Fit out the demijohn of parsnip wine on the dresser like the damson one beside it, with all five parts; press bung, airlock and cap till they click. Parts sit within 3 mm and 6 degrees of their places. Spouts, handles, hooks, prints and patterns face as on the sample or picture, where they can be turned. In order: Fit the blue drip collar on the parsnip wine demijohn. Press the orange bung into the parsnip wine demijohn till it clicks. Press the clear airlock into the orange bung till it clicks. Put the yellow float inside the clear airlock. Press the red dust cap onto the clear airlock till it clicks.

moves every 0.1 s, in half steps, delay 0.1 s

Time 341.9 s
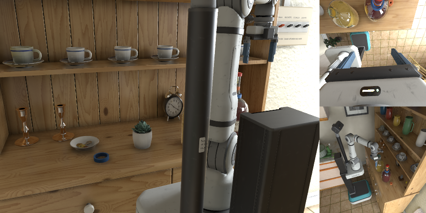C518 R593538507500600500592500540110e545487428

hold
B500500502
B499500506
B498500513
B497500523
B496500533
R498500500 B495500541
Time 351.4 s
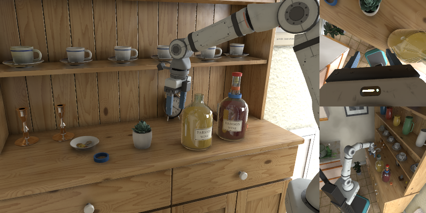C518 R514585489495600504558500582078e592497441

R395558485502510506500
R395558488502510506500
R396560489504510505500
R396560489502510503500
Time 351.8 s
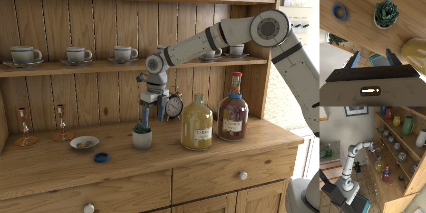C518 R492597486493600506563500577078e575507444

R395560492502510503500
R395560495502510503500
R396560497504510505500
R396560497504510505500
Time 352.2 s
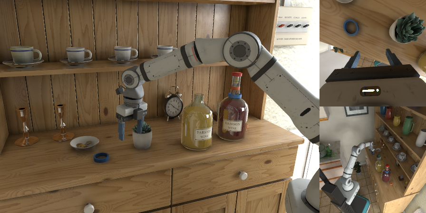C518 R471609484492599509569499573078e558523446

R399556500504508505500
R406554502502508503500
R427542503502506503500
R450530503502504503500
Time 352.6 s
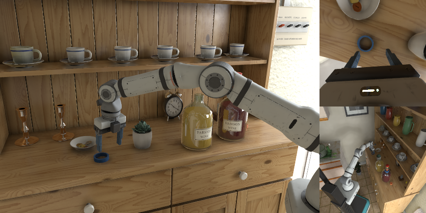C518 R451620483491599511573499568078e543546448

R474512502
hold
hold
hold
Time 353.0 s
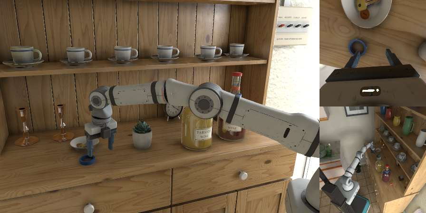C518 R444625484490599513575499567078e538559448

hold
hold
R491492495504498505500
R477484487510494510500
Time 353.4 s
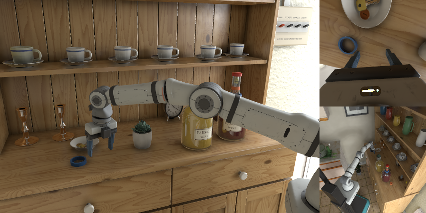C518 R444625484489599513574499567078e538558448

R458478475518488517500
R444480467521484521500
R436490463524484524500
R439504466522486526500
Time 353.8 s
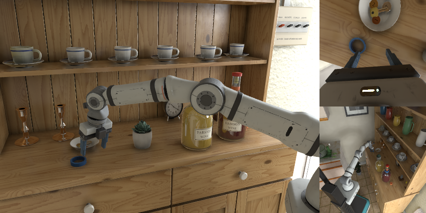C518 R436621480478595521569500572078e538554443

R450510475519488521500
R466508486512490516500
R485504494
hold
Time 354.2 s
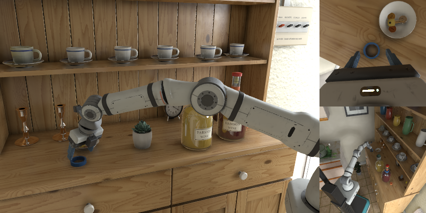C518 R426623474463588530563500578078e537553438

R499500498
R500500500
hold
R498506501
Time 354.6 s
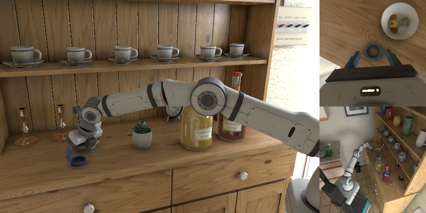C518 R425623474462587531562500578078e537553438

R494522505
R492534509
R490536510
R493524508
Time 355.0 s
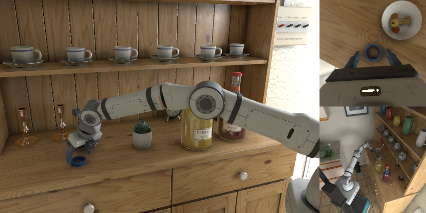C518 R424627475462587531562500578078e536556438

R497512502
hold
hold
R502500499500500500478
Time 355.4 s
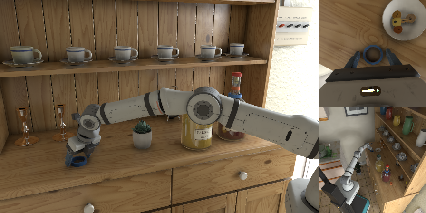C518 R423630476461587531562500578078e535560439

hold
hold
hold
hold
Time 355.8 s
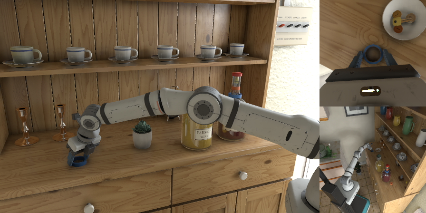C518 R423630475461587531562500578058e535560439

hold
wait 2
R506480495
R516462495
R541444504
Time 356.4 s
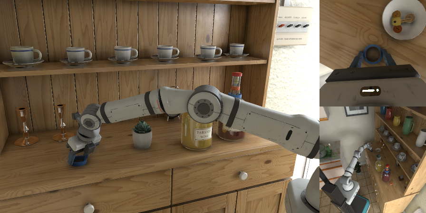C518 R424628475461587531562500578058e535559439

R567442519500504500500
R586438532501506502500
R592440535500506500500
R594444536500506500500
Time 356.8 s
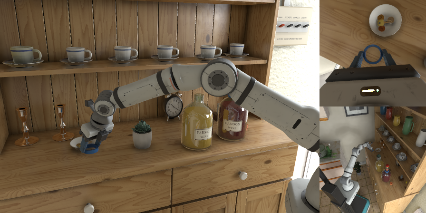C518 R438616479461586532564500577058e544539439

R593444539500506500500
R593444539502506499500
R593442539502506499500
R595444538499508498500
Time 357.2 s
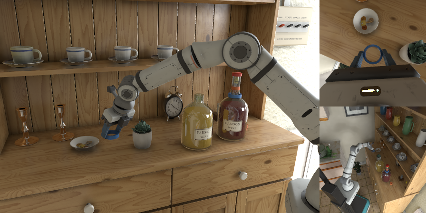C518 R456605487463586534567500574058e558520441

R593444539499508498500
R593442539
R592442538502506499500
R593442539500508500500
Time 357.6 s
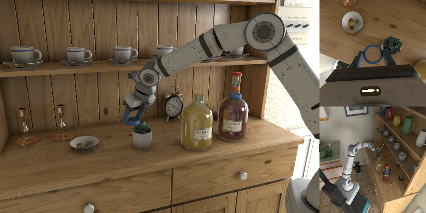C518 R475594495464586535570500571058e573507441

R593442539
R592442538499506498500
R592442538499506498500
R591442536499506498500
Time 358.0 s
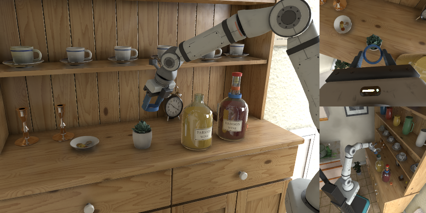C518 R494582503466587536573501568058e588498440

R594440536500506497500
R594440536500506497500
R595444535500506500500
R597450537500506500500
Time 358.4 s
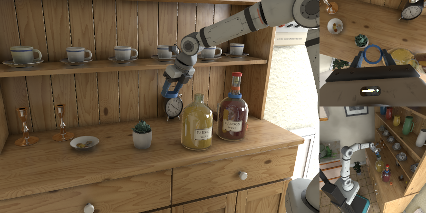C518 R513570510468587538576500565058e602492437

R599456537499506498500
R599470537499506498500
R592488535499508498500
R573500529
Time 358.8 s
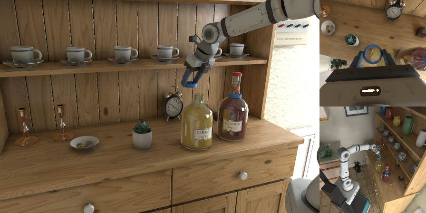C518 R532563518469587538579501562058e613489432

R550504519502504499500
R526504510
hold
hold
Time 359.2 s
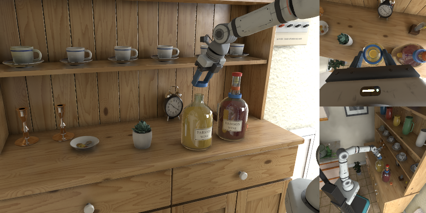C518 R541563521470587539580500560058e618488430

hold
hold
R498514501
R497532500
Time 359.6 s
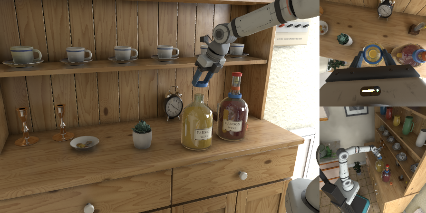C518 R541563521470587539580500560058e618488431

R496552501
R497558500
R500558500
R500552500
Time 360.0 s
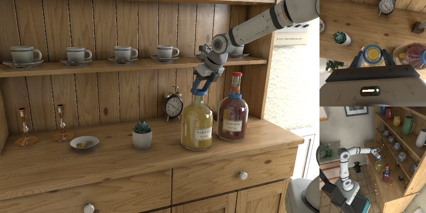C518 R541573521471587539580500560058e616489433

R500540500
R500526500
R502514499
hold
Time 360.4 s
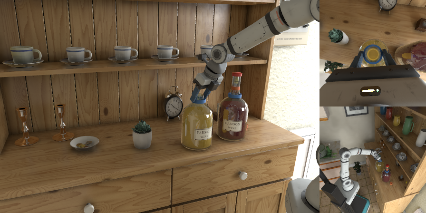C518 R541581521471587539580500560058e613490435

hold
hold
R500500500500500500513
hold
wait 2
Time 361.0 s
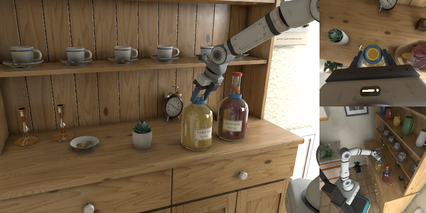C518 R541581521471587539580500560063e613490435

hold
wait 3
R500482500
R500462500
R500444500
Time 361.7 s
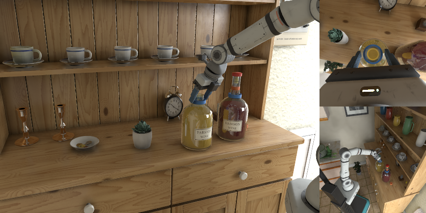C518 R541580521471587539580500560071e614490435

R507440500
R538450501497492500500
R574468501496482498483
R602486502495474496500
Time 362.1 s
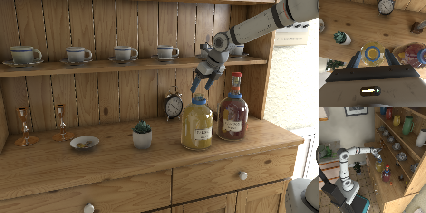C518 R543569521470587539579500561071e617488431

R610496501496470495500
R608504503495468494500
R609508504495468494500
R610514509495466494500
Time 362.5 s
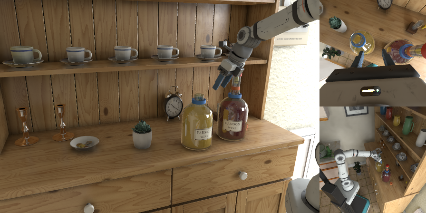C518 R564568521465589529565501576054e625487426

R610520511498464494500
R606528517498464494500
R602536525498464494500
R594544536498464494500
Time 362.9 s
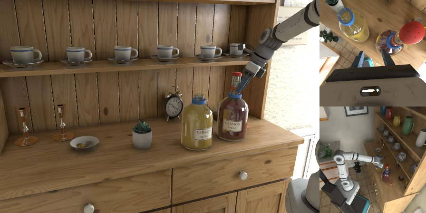C518 R586571524462591518546501589054e627487428

R585550548500466493500
R575554558501468494500
R566558566499468496500
R557564570499466496500
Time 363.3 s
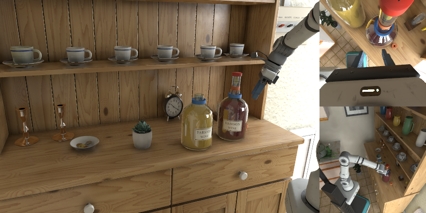C518 R603581533462592509523500597054e629490443

R548568572499466496500
R532574571502464496500
R519578571502464496500
R503584569500464497500
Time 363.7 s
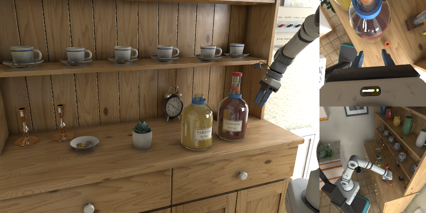C518 R613594547463593499499501600054e632499465

R487584565500464497500
R474582558500468497500
R469574549502472496500
R472556536502478499500
